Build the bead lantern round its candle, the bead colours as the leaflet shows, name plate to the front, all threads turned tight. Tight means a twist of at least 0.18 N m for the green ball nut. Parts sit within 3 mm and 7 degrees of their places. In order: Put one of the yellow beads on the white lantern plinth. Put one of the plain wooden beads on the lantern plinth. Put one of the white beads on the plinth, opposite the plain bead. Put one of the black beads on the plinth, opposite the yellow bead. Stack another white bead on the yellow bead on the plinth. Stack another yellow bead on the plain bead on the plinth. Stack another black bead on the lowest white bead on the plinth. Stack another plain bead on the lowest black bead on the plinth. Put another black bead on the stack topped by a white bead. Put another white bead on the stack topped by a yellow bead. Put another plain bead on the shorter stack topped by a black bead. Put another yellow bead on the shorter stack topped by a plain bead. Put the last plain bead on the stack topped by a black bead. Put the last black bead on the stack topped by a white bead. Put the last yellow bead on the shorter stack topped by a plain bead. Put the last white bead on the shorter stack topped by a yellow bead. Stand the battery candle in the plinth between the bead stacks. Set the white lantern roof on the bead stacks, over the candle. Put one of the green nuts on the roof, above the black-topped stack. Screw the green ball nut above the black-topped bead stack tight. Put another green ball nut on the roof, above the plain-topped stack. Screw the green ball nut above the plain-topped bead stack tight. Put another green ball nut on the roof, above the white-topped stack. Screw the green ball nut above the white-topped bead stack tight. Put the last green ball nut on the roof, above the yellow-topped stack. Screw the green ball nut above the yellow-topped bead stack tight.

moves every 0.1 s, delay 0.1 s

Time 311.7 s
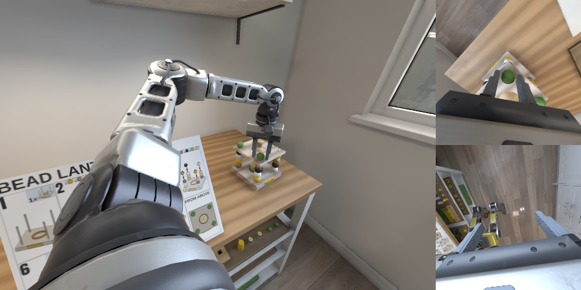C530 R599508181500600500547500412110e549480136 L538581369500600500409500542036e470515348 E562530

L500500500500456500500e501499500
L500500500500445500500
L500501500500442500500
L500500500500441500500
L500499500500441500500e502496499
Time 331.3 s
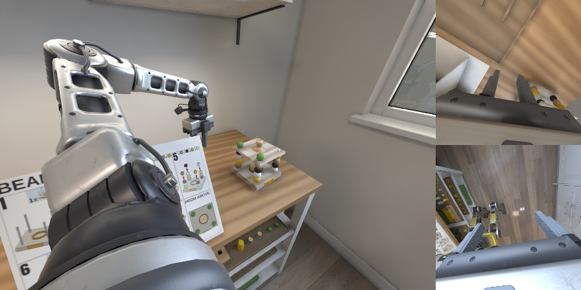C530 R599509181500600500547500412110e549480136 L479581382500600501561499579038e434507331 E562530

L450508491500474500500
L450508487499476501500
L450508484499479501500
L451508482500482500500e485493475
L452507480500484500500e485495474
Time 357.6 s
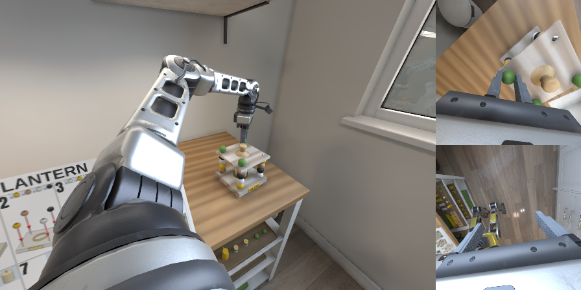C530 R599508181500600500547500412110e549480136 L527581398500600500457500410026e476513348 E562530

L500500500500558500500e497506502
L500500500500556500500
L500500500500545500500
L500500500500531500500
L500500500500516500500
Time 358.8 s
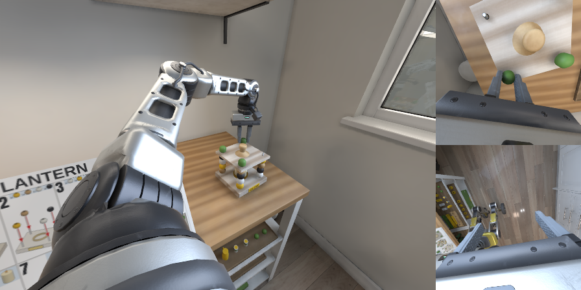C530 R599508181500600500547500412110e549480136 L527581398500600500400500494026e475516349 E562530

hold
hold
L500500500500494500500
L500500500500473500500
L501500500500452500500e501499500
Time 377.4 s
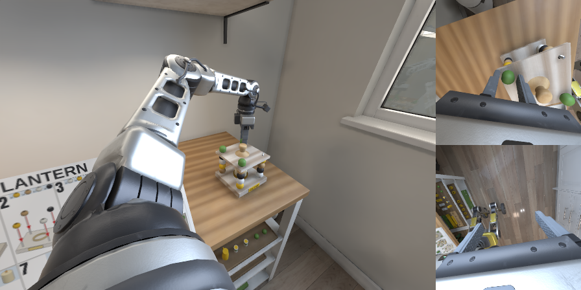C530 R599508181500600500547500412110e549480136 L527581398500600500512500401036e477513348 E562530

L500500500500442500500e502497499
L500500500500441500500
L499501500500441500500
L500500500500442500500
L501499500500442500500
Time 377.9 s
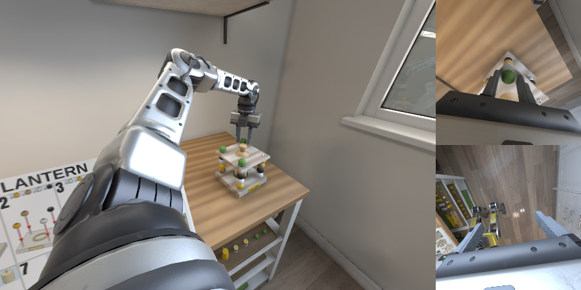C530 R599508181500600500547500412110e549480136 L526582398500600500595500468036e479510347 E562530

L500499500500441500500
L500500500500441500500
L500501500500442500500
L500500500500442500500e506495497
L500500500500441500500
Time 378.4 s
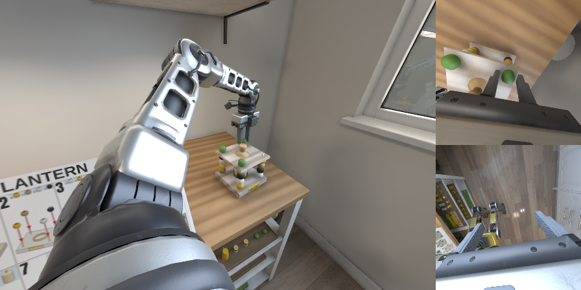C530 R599508181500600500547500412110e549480136 L527581398500600500562500579036e483506345 E562530

L500500500500444500500
L500500500500455500500
L500500500500469500500
L500499500500484500500
L500499500500496500476
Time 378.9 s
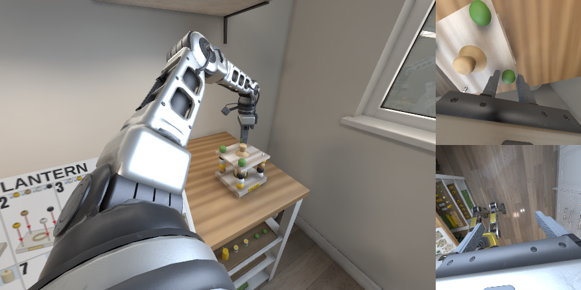C530 R599508181500600500547500412110e549480136 L527581398500600500494500600036e486503343 E562530

hold
hold
hold
L500501499500504500500
L500501499500521500500
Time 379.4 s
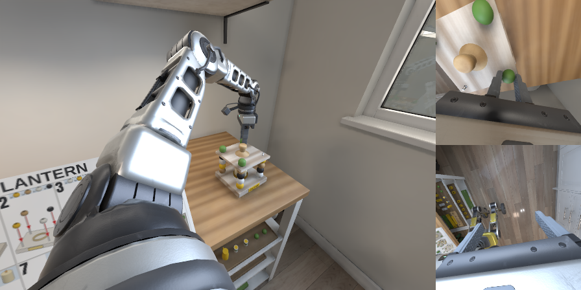C530 R599508181500600500547500412110e549480136 L527581398500600501496499600026e486503343 E562530

L500501500499537500500
L500501500499544500500
L500501500500546500500
L500501500500546500500
L500501500500544500500
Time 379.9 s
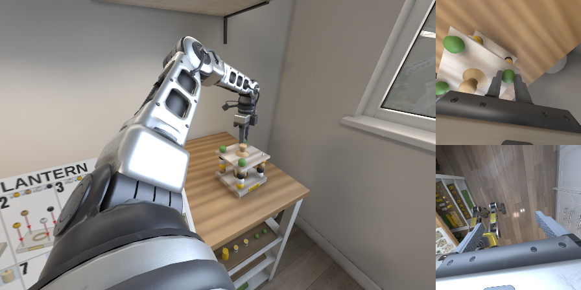C530 R599508181500600500547500412110e549480136 L527581398500600500563500578026e484505344 E562530

L500501500500541500500
L500501500500537500500
L500501500500533500500
L500501500500531500500
L500502500500530500500
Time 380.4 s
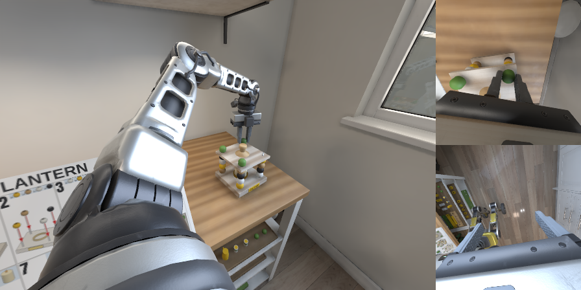C530 R599508181500600500547500412110e549480136 L527581398500600500598500519027e481507346 E562530

L501502500500529500500
L501502500500528500500e495506503
L501502501500529499500
L501502501500529499500
L501503500500529500500
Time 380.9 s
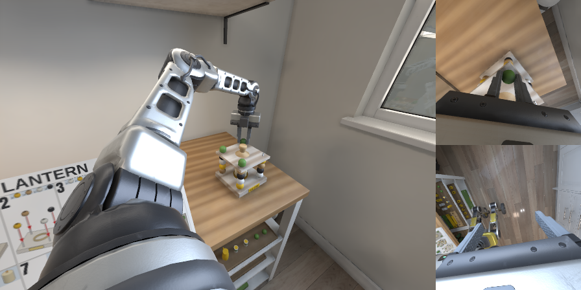C530 R599508181500600500547500412110e549480136 L527582398500600500594500465026e479510347 E562530

L501503500500529500500
L501503500500528500500
L501503499500523500500
L500503499499516500500
L500502499499508499500
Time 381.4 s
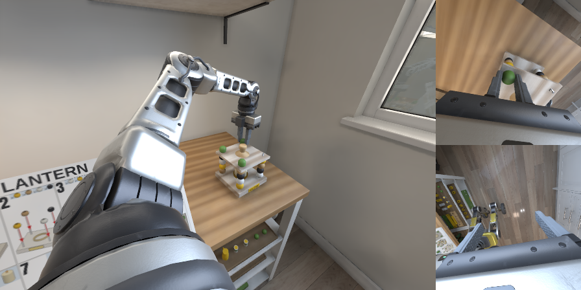C530 R599508181500600500547500412110e549480136 L527582398500600501567501426026e478511347 E562530

hold
hold
L501502500500512500500
L501502500500523500500
L500502499500526500500
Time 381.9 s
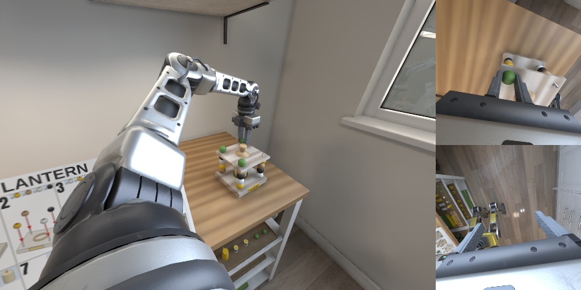C530 R599508181500600500547500412110e549480136 L527582398500600500554500416026e477512348 E562530

L500502499499523500500
L500502499499514500500
hold
hold
L501501500500512500500
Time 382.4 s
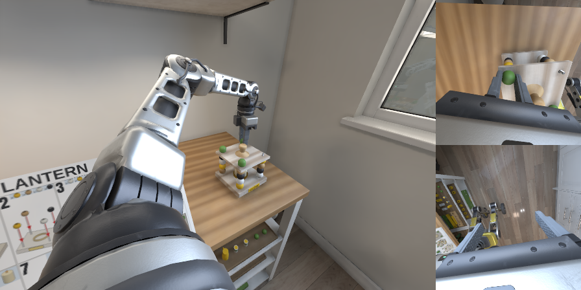C530 R599508181500600500547500412110e549480136 L527582398500600500530500404026e477513348 E562530

L501502500500523500500
L500501499500527500500
L499501499500527500500
L500501499499527500500
L500501500499527501500
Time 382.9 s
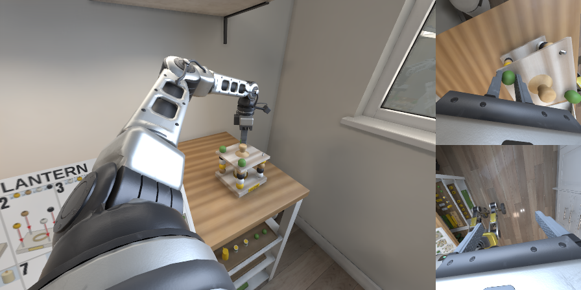C530 R599508181500600500547500412110e549480136 L527583398500600500488500401026e476513348 E562530

L501501499500527500500
L501501500500527500500
L500501500500525500500e497505501
L500501500500522500500
L500501500500513500500
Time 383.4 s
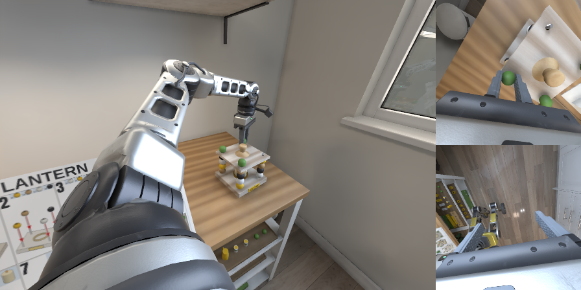C530 R599508181500600500547500412110e549480136 L527583398500600500443500418027e476515349 E562530

hold
L500501500500501500500
hold
hold
L500501500500500500512
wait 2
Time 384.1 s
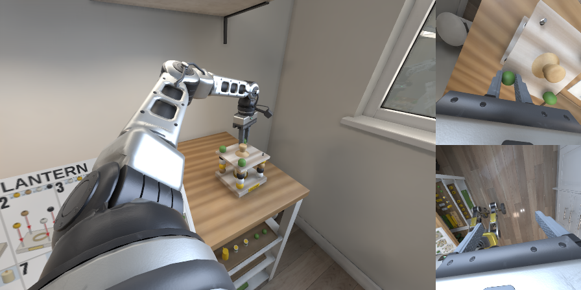C530 R599508181500600500547500412110e549480136 L527583398500600500437500422028e476515349 E562530

hold
L500497500500498500500
L500494500500493500500
L500489500500485500500
L500483500500478500500
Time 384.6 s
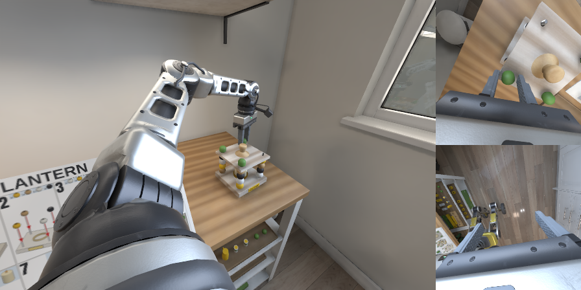C530 R599508181500600500547500412110e549480136 L527582398500600500441500419038e476515348 E562530

L500479500500473500500
L500478500500471500500
L500478500500471500500
L498480500500471500500
L496483500500471500500
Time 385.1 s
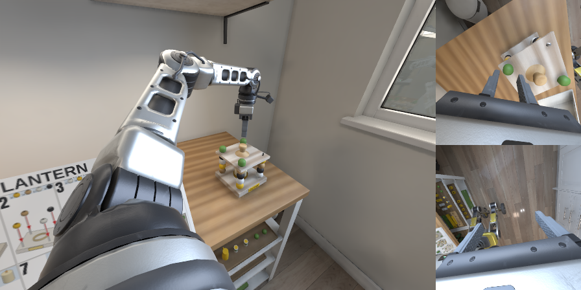C530 R599508181500600500547500412110e549480136 L527571398500600500487500401038e476510347 E562530

L494486500500471500500
L491490500500471500500
L488494499500471500500e487499499
L486497499501471499500
L483500500501471499500
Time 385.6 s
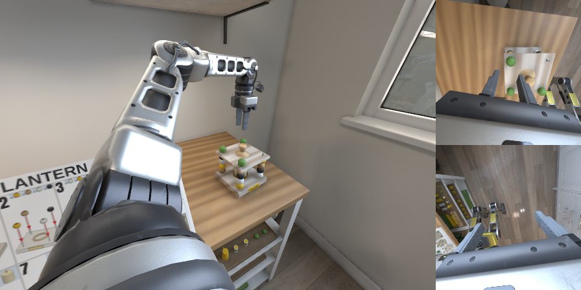C530 R599508181500600500547500412110e549480136 L522564398500600500542500409038e473507345 E562530

L480503499501471499500
L479506499501471499500
L478507499501471499500
L478507499501471499500
L478507499501471500500
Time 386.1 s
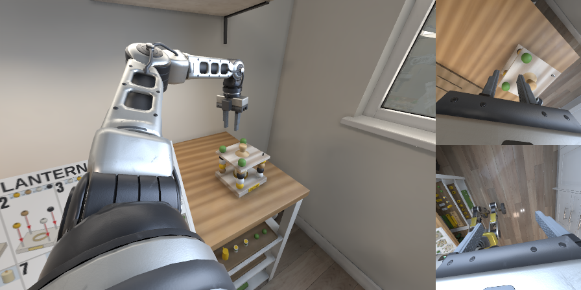C530 R599508181500600500547500412110e549480136 L512566397502600503584500446038e460507344 E562530

L477507499501471500500
L477507499502471500500
L477508498502471500500
L477507498501471500500
L477507497501471501500
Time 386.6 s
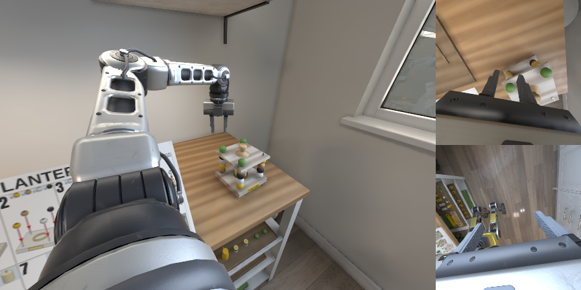C530 R599508181500600500547500412110e549480136 L498570397500600507600500504038e447511341 E562530

L476507496502471501500
L475507495502471501500
L475507495502471501500
L474507494501471501500
L474507492501471502500
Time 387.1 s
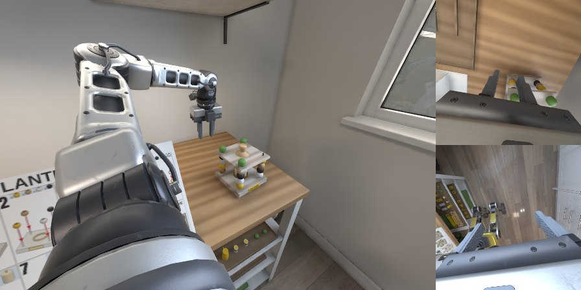C530 R599508181500600500547500412110e549480136 L486574395495599509585500552038e441507337 E562530

L473507491501471502500
L473507490501471502500
L472507490501471502500
L472508489501471502500
L471508487501471503500e495491490
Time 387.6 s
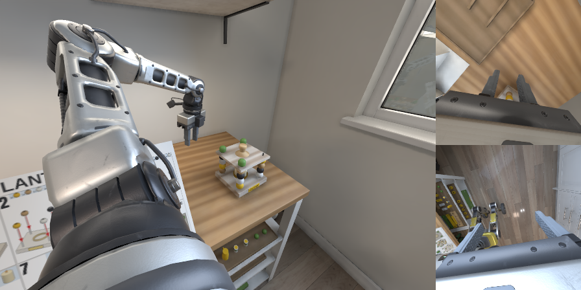C530 R599508181500600500547500412110e549480136 L470578390487599506544500590038e438500331 E562530

L470508485501471503500
L470508484500471503500
L469507483500471503500
L468508482500472503500
L467508480499472503500
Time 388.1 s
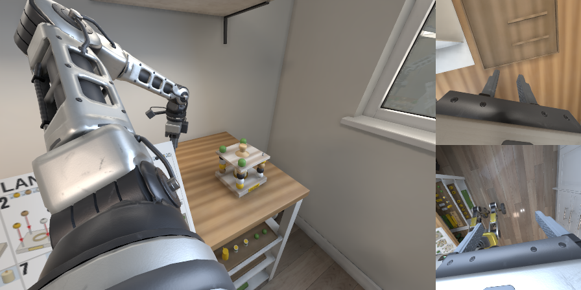C530 R599508181500600500547500412110e549480136 L454582381481598498490500599038e436495325 E562530

L467508478498471503500
L465508476498471503500
L464509474498472503500e494496490
L463509471498472503500e493497490
L462509469497471503500e493498491
